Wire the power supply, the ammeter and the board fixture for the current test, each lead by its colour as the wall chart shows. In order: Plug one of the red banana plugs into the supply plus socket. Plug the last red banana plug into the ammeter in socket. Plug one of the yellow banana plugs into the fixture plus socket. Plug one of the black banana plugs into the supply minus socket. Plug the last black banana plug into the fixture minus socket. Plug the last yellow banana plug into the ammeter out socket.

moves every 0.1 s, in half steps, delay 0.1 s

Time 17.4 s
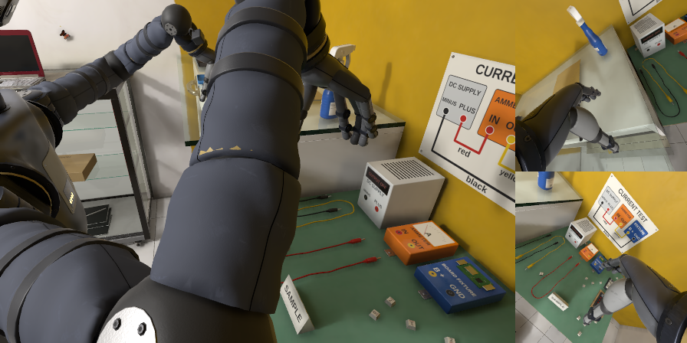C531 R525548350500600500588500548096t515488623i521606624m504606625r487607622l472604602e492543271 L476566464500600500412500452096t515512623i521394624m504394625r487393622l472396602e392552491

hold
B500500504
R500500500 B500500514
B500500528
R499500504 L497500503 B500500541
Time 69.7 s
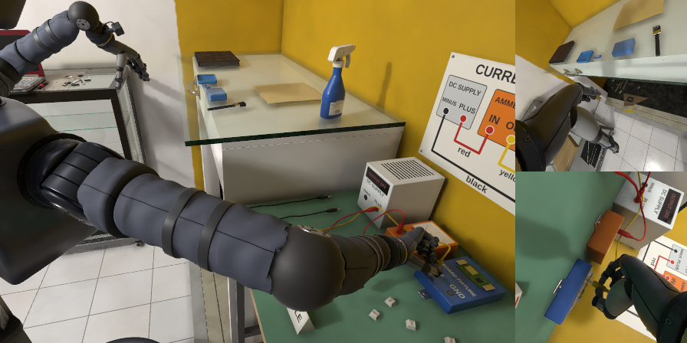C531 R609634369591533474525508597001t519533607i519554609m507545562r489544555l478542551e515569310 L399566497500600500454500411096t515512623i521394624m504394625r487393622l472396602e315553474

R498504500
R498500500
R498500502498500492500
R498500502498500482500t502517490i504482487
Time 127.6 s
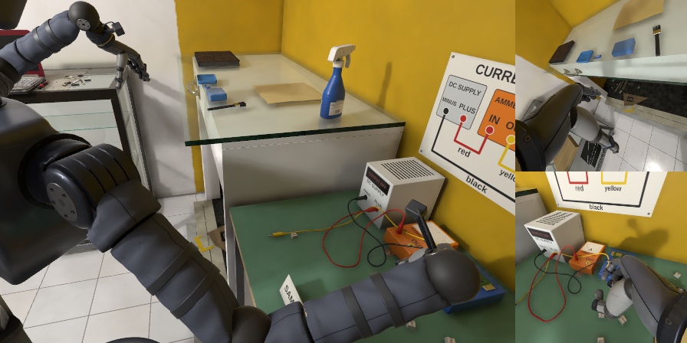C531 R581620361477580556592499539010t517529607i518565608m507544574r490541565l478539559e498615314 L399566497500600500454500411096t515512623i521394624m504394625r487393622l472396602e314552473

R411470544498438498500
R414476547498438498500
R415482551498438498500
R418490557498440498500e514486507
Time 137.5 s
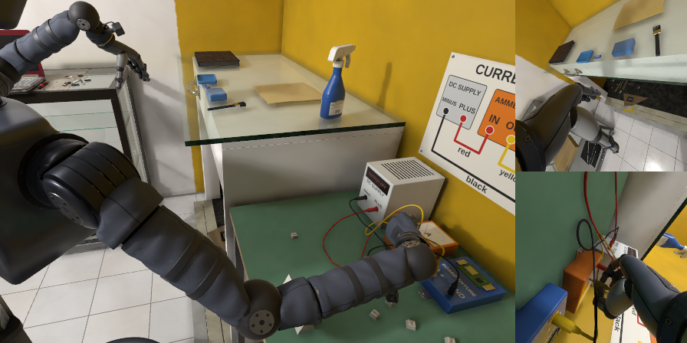C531 R604632390583538541453508588001t518535606i519557607m507545562r490543556l478542551e502617328 L399566497500600500454500411096t515512623i521394624m504394625r487393622l472396602e314552473

R500514500500500500500t500510495i502490495
R500514500t501512494i502488494
Rt502513493i502486492
Rt502514492i503485491
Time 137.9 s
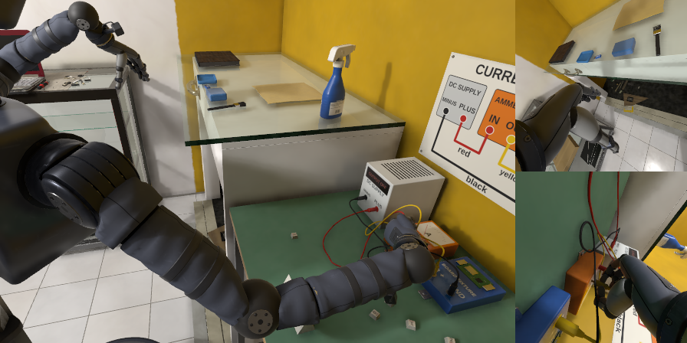C531 R604634390583538541453507588000t517536606i518557608m507545562r490543556l478542551e502617329 L399566497500600500454500411096t515512623i521394624m504394625r487393622l472396602e314552473

Rt502516491i503483489
Rt502516491
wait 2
R501510496502500502500t503517490i503482488
R503518493507500503500
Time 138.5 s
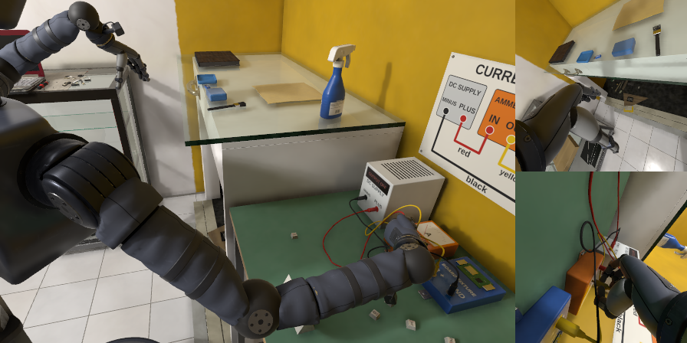C531 R604634390583537541453507588000t517536605i519557608m507545562r490543556l478542551e502617329 L399566497500600500454500411096t515512623i521394624m504394625r487393622l472396602e314552473

R503522493507500505500
R503524495505500505500
R503524495
hold
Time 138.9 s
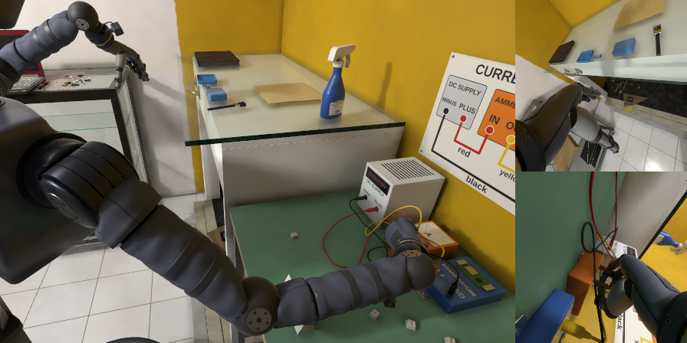C531 R604635390582536543453501588000t516537605i519557608m507545562r490543556l478542551e502618330 L398566497500600500454500411096t515512623i521394624m504394625r487393622l472396602e314552473

R502522498498500502500
hold
hold
R503524497501500504500
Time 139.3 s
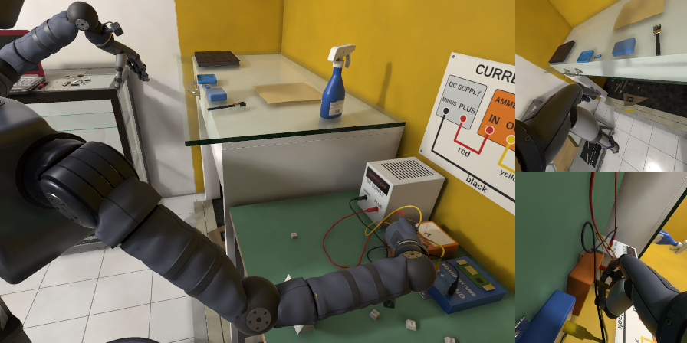C531 R604635390582537543453500588000t516537605i519557608m507545562r490543556l478542551e502618331 L398566497500600500454500411096t515512623i521394624m504394625r487393622l472396602e314552473

R502526498503500503500
R502528498503500503500
R502522498503500505500
hold
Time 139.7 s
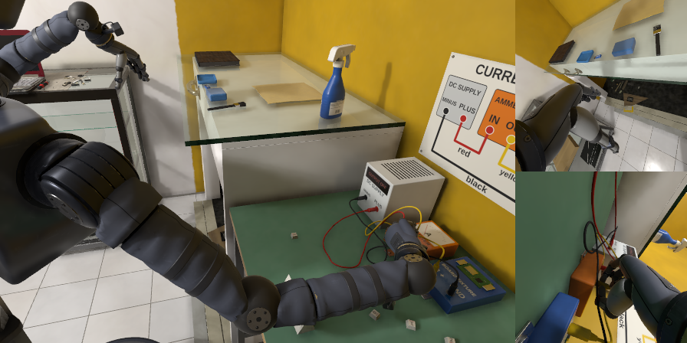C531 R604636390582537544453497588000t516537605i519557608m507545562r490543556l478542551e502618331 L398566497500600500454500411096t515512623i521394624m504394625r487393622l472396602e314552473

hold
hold
R502516498
R502510498
R502506498
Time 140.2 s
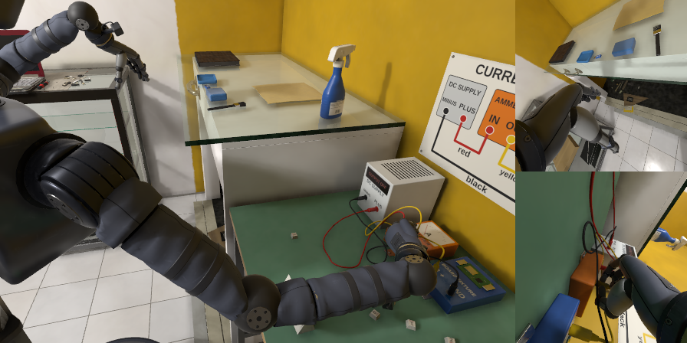C531 R604636390581537545454495588000t516537605i519557608m507545562r490543556l478542551e502618331 L398566497500600500454500411096t515512623i521394624m504394625r487393622l472396602e314552473

R502504498500498500500
R502504498
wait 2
R502504498t503514492i503484490m500500501r500500501l500500501
R500502498t502504498i501496495m500499505r500499502
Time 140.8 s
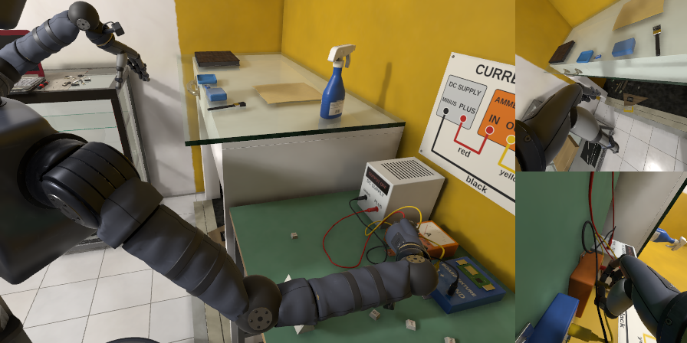C531 R604636390581537545453495588000t516537605i519557608m507545562r490543556l478542551e502618331 L399566497500600500454500411096t515512623i521394624m504394625r487393622l472396602e314552473

Rt501491501i499510499m500498508r500499505l501498504
R499502496t500487502i498515500m499500506r500498505l501498507
Rt499486502i497515501m499500506l501498506
R498494498t500491501i499507500m500500505r500500502
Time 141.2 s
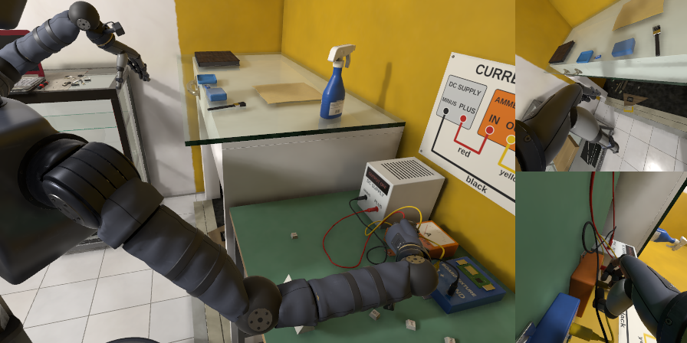C531 R604636390581538545453495588010t517529606i518566607m507543570r490542561l478540555e502618331 L399566497500600500453500411096t515512623i521394624m504394625r487393622l472396602e314552473

R491486496t500497499i500501500r500500502l500500502
R482478492r500500502
R469470488497502505500r500500502
R455462491492502512500r500500502
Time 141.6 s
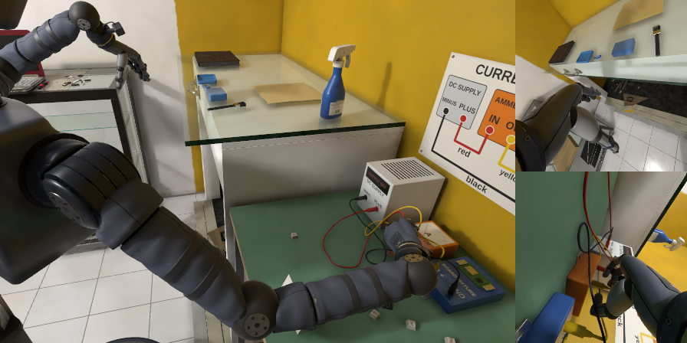C531 R602633389581538545453495588021t517522606i517572608m507543574r490541564l478539559e500619328 L399566497500600500453500411096t515512623i521394624m504394625r487393622l472396602e314552473

R429466505485504526500
R408474520480506539500r500499501
R399484532476508550500r500499501
R400494538475510555500
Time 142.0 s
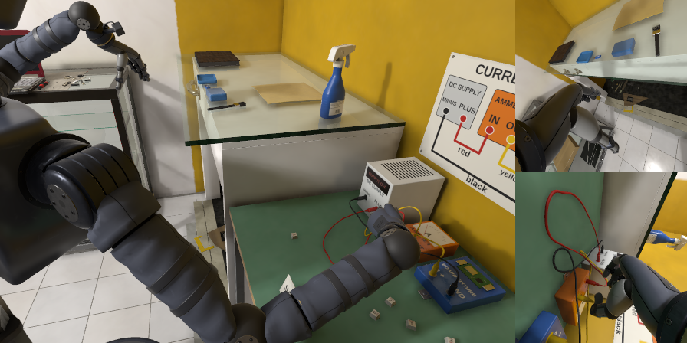C531 R589627389575553539456497590021t517522606i517572608m507543575r490541565l478539560e496619317 L399566497500600500454500411096t515512623i521394624m504394625r487393622l472396602e314552473

R404500537473510557500
R405502535476510558500
R407502532478510560500
R407506532478510560500
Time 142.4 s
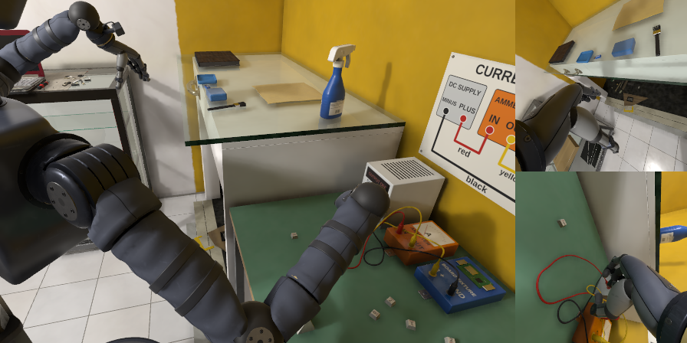C531 R563628397545588518465498594021t517522606i517572608m507543575r490540566l478539560e501611314 L399566497500600500454500411096t515512623i521394624m504394625r487393622l472396602e314552473

R405510535480510560500
R403516535482512559500
R411534532484512557500
R426550526486510550500
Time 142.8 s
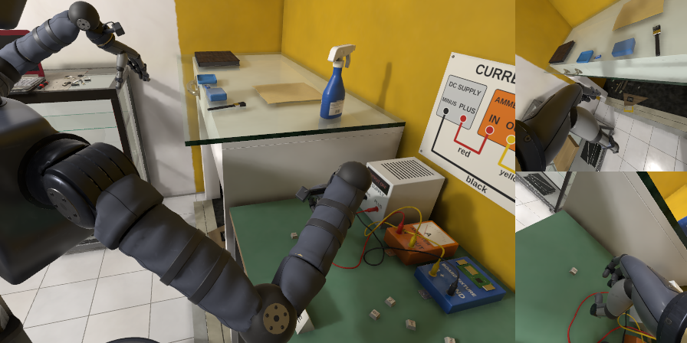C531 R543630403508600503473499596021t517522606i517572608m507543575r490540566l478539560e506609320 L399566497500600500454500411096t515512623i521394624m504394625r487393622l472396602e314552473

R456556516491506535500
R485554505496502517500
R498544500
R500532500500500502500
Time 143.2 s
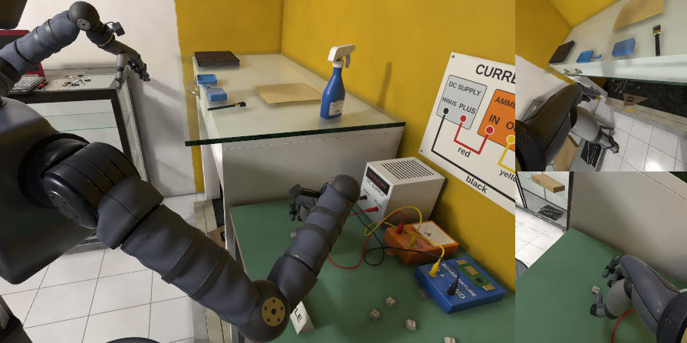C531 R529642407475597494479501598021t517522606i517572608m507543575r490540566l478539560e504614325 L399566497500600500454500411096t515512623i521394624m504394625r487393622l472396602e314552473

R500526500
R500524500
R500522500
R502518498
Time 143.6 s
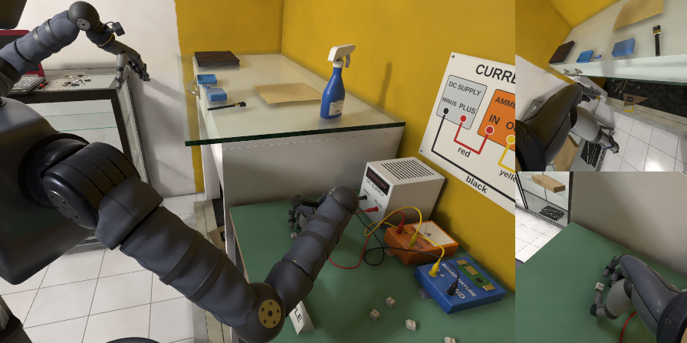C531 R529648407474596494479500598021t517522606i517572608m507543575r490540566l478539560e502616326 L399566497500600500454500411096t515512623i521394624m504394625r487393622l472396602e314552473

R502512498
R500510500
hold
hold
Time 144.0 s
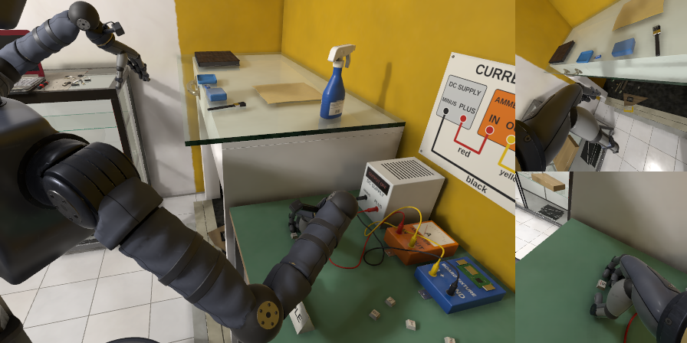C531 R529651407475597494479500598021t517522606i517572607m507543575r490540566l478539560e502617326 L399566497500600500454500411096t515512623i521394624m504394625r487393622l472396602e314552473

Rt500500501
hold
Rt500504501i500496501
Rt500505501
Rt500505500i500495500
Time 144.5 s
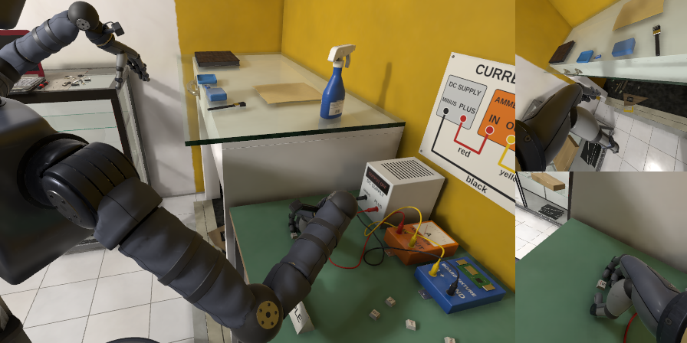C531 R529651407475597494479500598020t517522606i517571607m507543575r490540566l478539560e502617326 L399566497500600500454500411096t515512623i521394624m504394625r487393622l472396602e314552473

Ri501495500
Ri501495500
Rt500502500i501495500
Rt500503500i500495500
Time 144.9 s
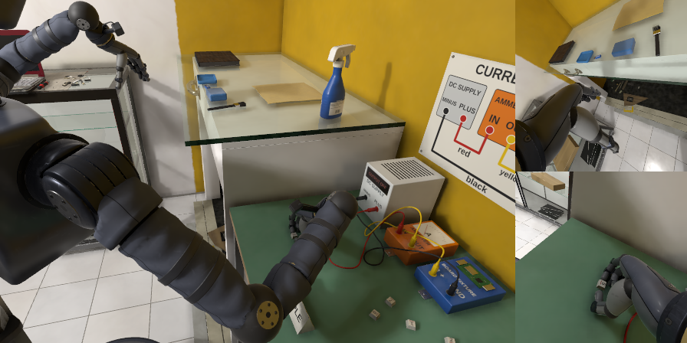C531 R529651407475597494479501598012t517526606i518564607m507543575r490540566l478539560e502617326 L399566497500600500454500411096t515512623i521394624m504394625r487393622l472396602e314552473

Rt500504501i500496501
Rt500504501i500496501
Rt500504501i501496501
Rt500504500i501495500
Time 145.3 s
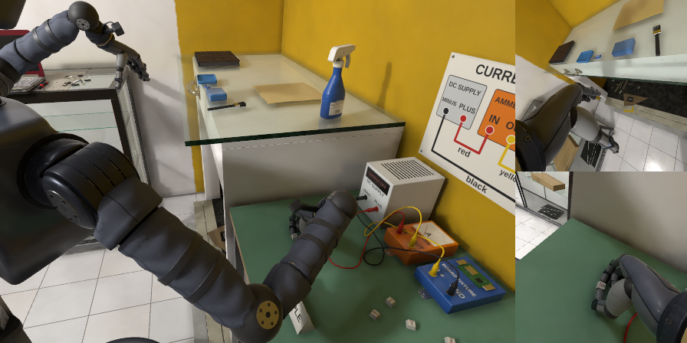C531 R529651407475597494479500598006t518530606i518559608m507543575r490540566l478539560e502617326 L399566497500600500454500411096t515512623i521394624m504394625r487393622l472396602e314552473

Rt500501499i500499499
Rt500503498i500497497m500500498r500500499l501500499
Rt500505497i501494496m500500497r500500497l501500497
Rt500506498m500500497
Rm500500497r500500497l501500497
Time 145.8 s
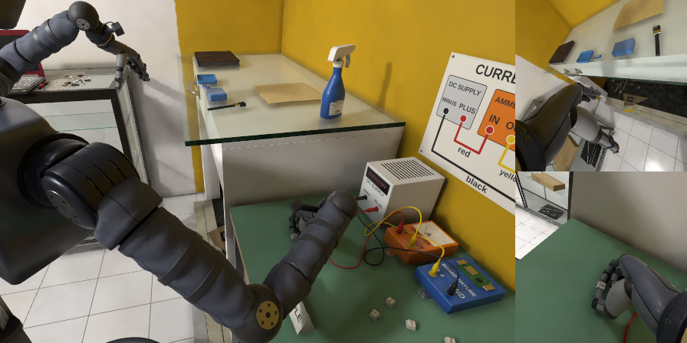C531 R529651407475597494479500598006t518531606i518559608m507543573r490540566l479539559e502617326 L399566497500600500454500411096t515512623i521394624m504394625r487393622l472396602e314552473

Rm500500497r500500497
Rm500500497l500500498
Rm500500497r500500497l500500498
R498504500500502500500
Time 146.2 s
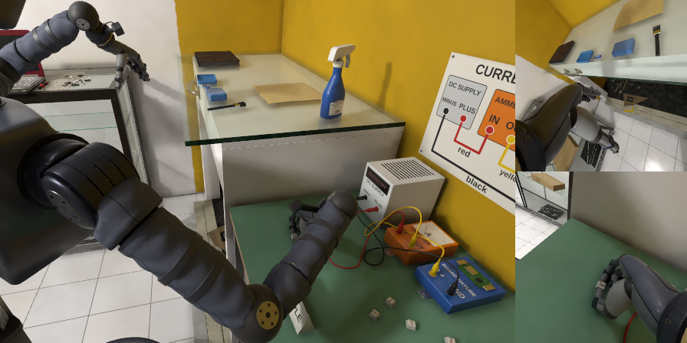C531 R529651407475597494479500598005t519531607i518560608m507543569r490540561l479539555e502617326 L399566497500600500454500411096t515512623i521394624m504394625r487393622l472396602e314552473

R498494500500508500500m500500497r500501497l500501498
R498482500500518500500
R500474498500534500500t499503497i501493497m500500497r500501498l500501498
R499476496500546500500t499501498i501495498m500501498r500501499
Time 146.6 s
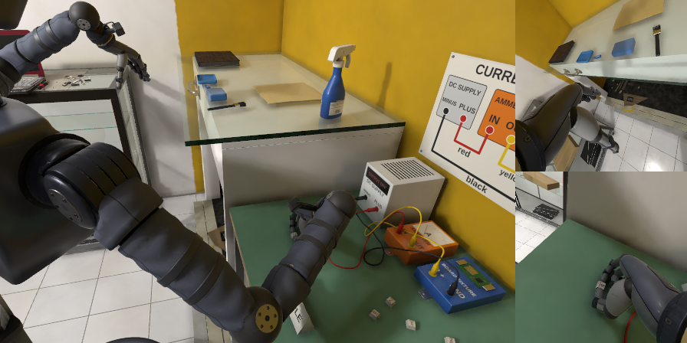C531 R529649407474597496486500599005t518531607i518560608m507543565r490541558l479540553e501617324 L399566497500600500454500411096t515512623i521394624m504394625r487393622l472396602e314552473

R496480493500550500500m500501500r500502500l500501500
R494484491500552500500t499502498
R494488491500554500500i500494497
R494492489500554500500t500504498i501494497m500500499r499500499l500500499
